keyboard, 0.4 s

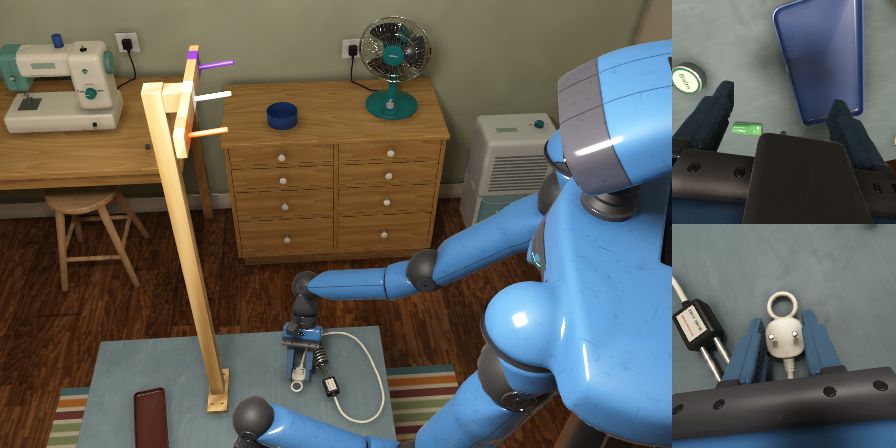R -88 1381 919, -9 77 -63, -99 -1 13, 35. L -147 1275 605, -1 100 0, 42 0 91, 94. Base. Camera 1402, 0 68 73, 100 0 0

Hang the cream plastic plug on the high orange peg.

R> r23 k1 x35
